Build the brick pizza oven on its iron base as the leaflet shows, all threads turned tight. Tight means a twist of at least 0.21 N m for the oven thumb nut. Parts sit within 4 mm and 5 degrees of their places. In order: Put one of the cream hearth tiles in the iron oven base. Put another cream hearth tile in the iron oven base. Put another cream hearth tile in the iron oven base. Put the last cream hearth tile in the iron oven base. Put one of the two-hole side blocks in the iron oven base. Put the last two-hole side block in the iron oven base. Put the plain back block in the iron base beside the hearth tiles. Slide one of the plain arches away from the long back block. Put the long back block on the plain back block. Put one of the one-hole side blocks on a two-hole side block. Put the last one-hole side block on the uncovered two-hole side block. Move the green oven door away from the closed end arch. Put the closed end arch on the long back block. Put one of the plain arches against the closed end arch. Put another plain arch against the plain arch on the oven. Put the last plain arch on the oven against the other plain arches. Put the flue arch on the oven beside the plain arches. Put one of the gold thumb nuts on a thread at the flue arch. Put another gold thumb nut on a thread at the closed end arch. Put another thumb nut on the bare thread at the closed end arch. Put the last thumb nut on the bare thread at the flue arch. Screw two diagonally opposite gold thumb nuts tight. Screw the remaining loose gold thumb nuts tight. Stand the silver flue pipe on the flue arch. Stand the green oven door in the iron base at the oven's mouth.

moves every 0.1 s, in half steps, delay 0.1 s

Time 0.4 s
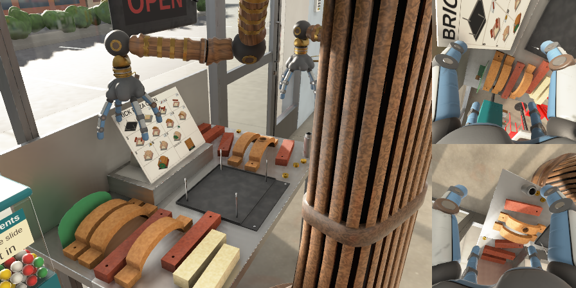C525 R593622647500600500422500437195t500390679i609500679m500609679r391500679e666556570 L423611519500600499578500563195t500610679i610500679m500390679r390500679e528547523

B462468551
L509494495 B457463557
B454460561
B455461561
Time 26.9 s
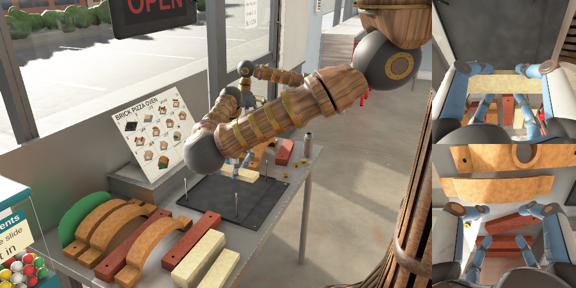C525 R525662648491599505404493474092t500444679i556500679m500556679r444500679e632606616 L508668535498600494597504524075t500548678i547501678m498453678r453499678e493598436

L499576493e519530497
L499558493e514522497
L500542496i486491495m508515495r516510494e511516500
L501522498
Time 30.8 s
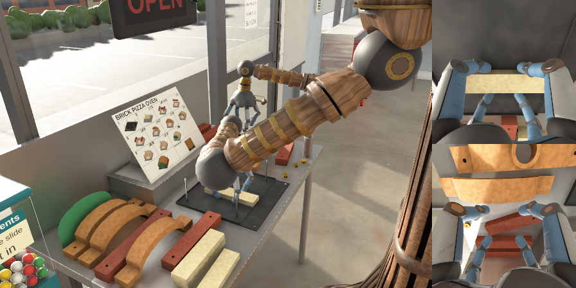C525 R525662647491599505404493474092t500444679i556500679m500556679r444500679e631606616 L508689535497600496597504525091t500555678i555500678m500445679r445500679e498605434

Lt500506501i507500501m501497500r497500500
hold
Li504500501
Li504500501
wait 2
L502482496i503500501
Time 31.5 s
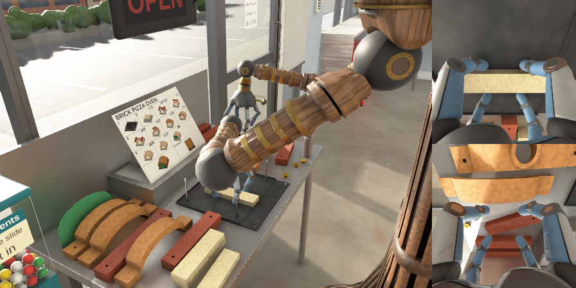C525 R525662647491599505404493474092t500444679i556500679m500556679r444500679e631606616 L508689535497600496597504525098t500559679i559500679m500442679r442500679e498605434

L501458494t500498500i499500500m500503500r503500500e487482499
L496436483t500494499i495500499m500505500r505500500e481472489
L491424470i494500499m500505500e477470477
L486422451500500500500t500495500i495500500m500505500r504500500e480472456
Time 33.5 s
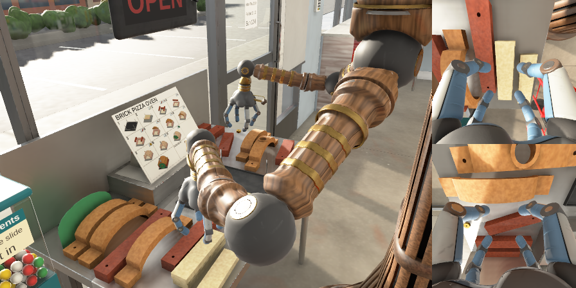C525 R525662647491599505404493474092t500444679i556500679m500556679r444500679e631606616 L484668452497600502597503525083t500552679i552500679m500449679r448500679e515585353

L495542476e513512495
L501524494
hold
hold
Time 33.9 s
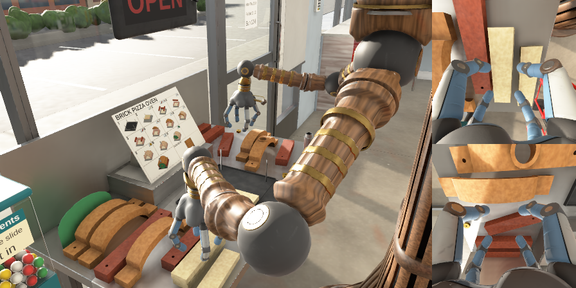C525 R525662647491599505404493474092t500444679i556500679m500556679r444500679e631606616 L482676447497600502597503525083t500552679i552500679m500449679r448500679e520587349

hold
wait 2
L502498501
L501498503
hold
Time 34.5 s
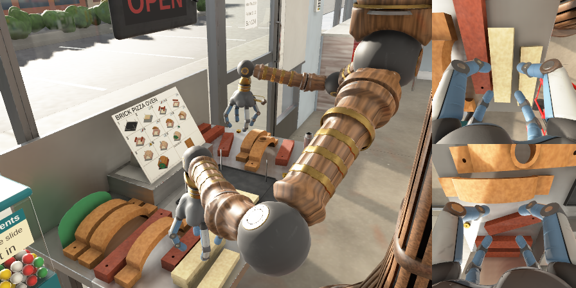C525 R525662647491599505404493474092t500444679i556500679m500556679r444500679e631606616 L482675447497600502597503525083t500552679i552500679m500449679r448500679e520587349

hold
hold
L512492514
L520486528
L529486545
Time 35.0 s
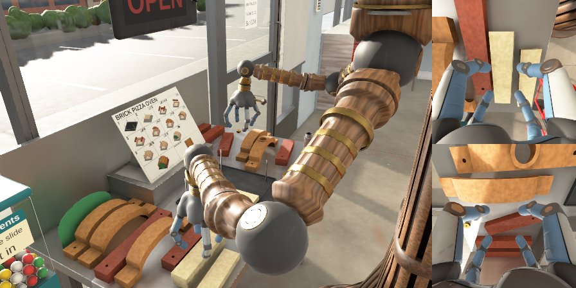C525 R525662647491599505404493474092t500444679i556500679m500556679r444500679e631606616 L483674449497600502597503525083t500552679i552500679m500449679r448500679e520587350

L536490557e471518542
L546494570499500497500e464522554
L551496579e463530567
L552498581499500497500e467534573
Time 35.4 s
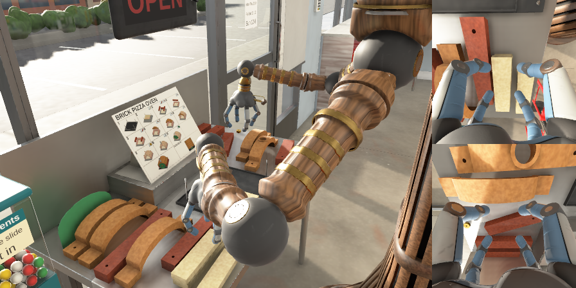C525 R525662647491599505404493474092t500444679i556500679m500556679r444500679e631606616 L492673463498600501597502525083t500552679i552500679m500449679r448500679e514591358

L554498582e469536578
L552502581e472534581
L552508581499500497500e475536583
L550516576e482536582
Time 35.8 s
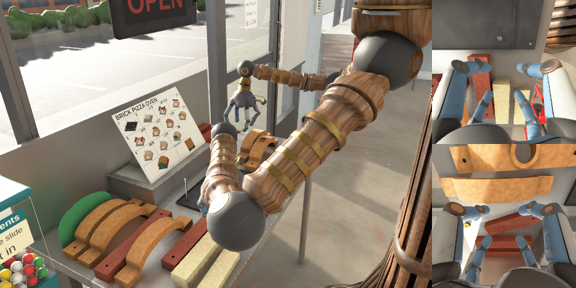C525 R525662647491599505404493474092t500444679i556500679m500556679r444500679e631606616 L504673484499600500597500525083t500552679i552500679m500449679r448500679e506601380

L543524566e491534572
L529530545e498526549
L518530523
L508518508
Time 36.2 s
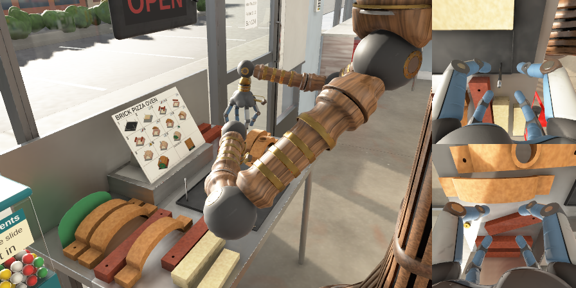C525 R525662647491599505404493474092t500444679i556500679m500556679r444500679e631606616 L511679494500600499597500525083t500552679i552500679m500449679r448500679e505606390

hold
hold
hold
hold
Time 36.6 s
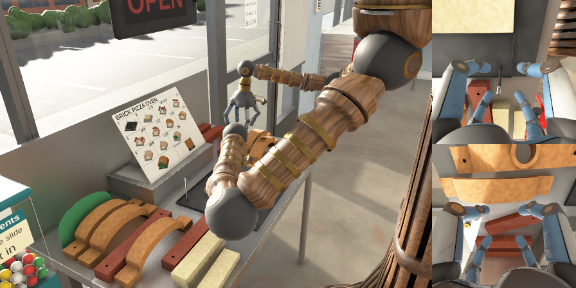C525 R525662647491599505404493474092t500444679i556500679m500556679r444500679e631606616 L511680495500600500597500525083t500552679i552500679m500449679r448500679e505607391

hold
L502500496
hold
hold
L501498498
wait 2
L501512498
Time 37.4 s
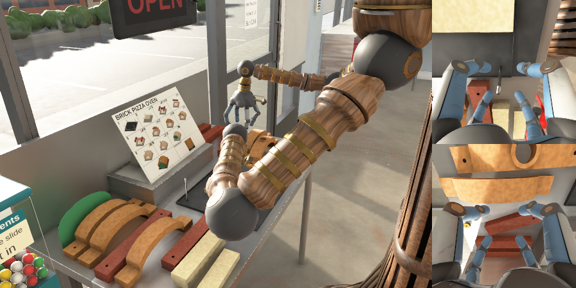C525 R525662647491599505404493474092t500444679i556500679m500556679r444500679e631606616 L511680495500600500597500525083t500552679i552500679m500449679r448500679e506607391

L499522497
L499522497
L501516498500500500500
L501514498
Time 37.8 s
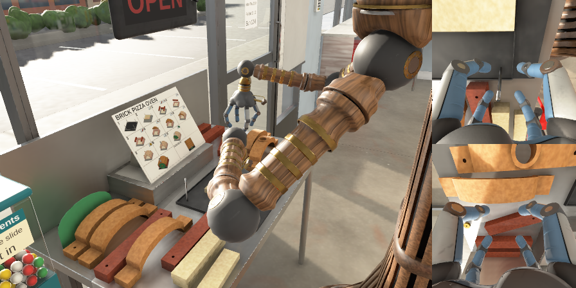C525 R525662647491599505404493474092t500444679i556500679m500556679r444500679e631606616 L511684495500600500597500525083t500552679i552500679m500449679r448500679e507608391

L500512500
L494508504500498500500m501498500
L487506510500496500500m502496501
L484504513501494498500
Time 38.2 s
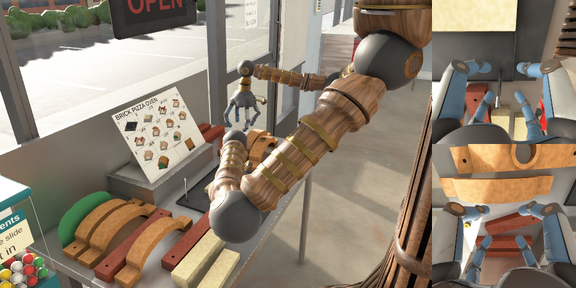C525 R525662647491599505404493474092t500444679i556500679m500556679r444500679e631606616 L511686495499600500596501526080t500552679i552500679m497452678r448500679e507609391

L484504513501494498500m506492502
L484504513501494498500m506492502e493500517
L484504513501494498500m506491502
L484502513501494498500m506491502
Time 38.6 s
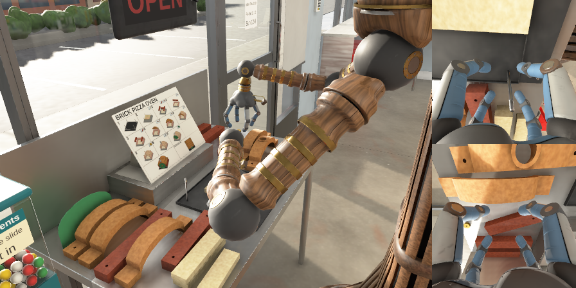C525 R525662647491599505404493474092t500444679i556500679m500556679r444500679e631606616 L507687498499600499595501532081t500552679i552500679m498452678r448500679e506610395

L484502511502494496500m506491502
L484504511502494496500m506492502
L486504512501496498500
L491504507501498498500
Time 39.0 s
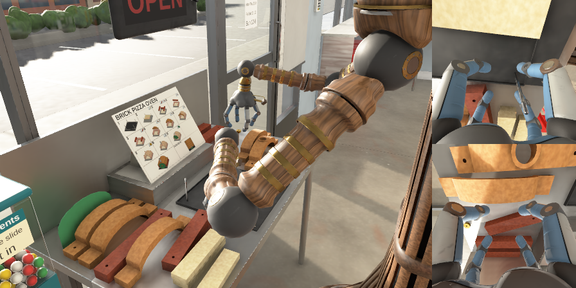C525 R525662647491599505404493474092t500444679i556500679m500556679r444500679e631606616 L504687501500600499593501536084t500552679i552500679m500448679r448500679e506610397

L495500502
L501490498m505495502
L504478495m504496501
L502470494
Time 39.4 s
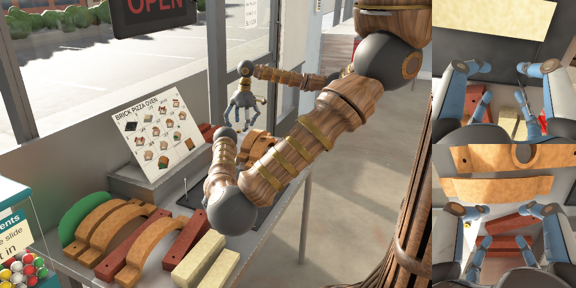C525 R525662647491599505404493474092t500444679i556500679m500556679r444500679e631606616 L503686502500600499593501538087t500552679i552500679m502446680r448500679e506611398

L502470496m498503499e489486500
L503482497m496505499
L503494499
hold
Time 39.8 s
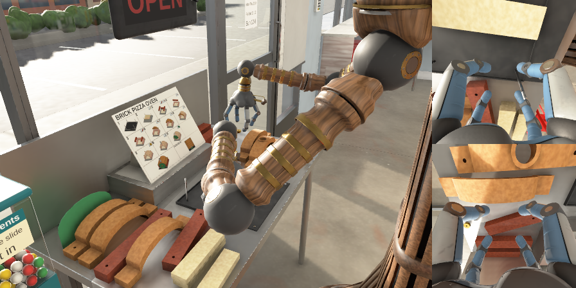C525 R525662647491599505404493474092t500444679i556500679m500556679r444500679e631606616 L504681501500600500593500537086t500552679i552500679m502446680r448500679e504609397

hold
L501480498
L501460498
L501440498
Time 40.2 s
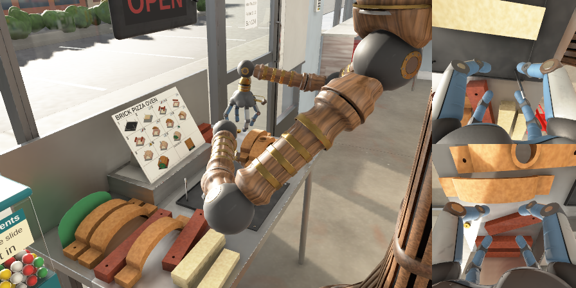C525 R525662647491599505404493474092t500444679i556500679m500556679r444500679e631606616 L504678502500600500593500537084t500552679i552500679m500448679r448500679e504608397

L502428496e478474506
L497416492e473466502
L494416482500502500500e473460493
L483440454501506503500e470436459
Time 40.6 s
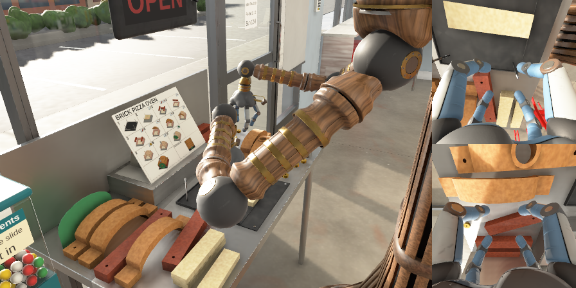C525 R525662647491599505404493474092t500444679i556500679m500556679r444500679e631606616 L503661500500600500593500537084t500552679i552500679m500448679r448500679e499601396

L470470424501506503500e487438425
L463490408500506500500e513460410
L462498405500506500500e528474410
L462500405502506501500e533472412
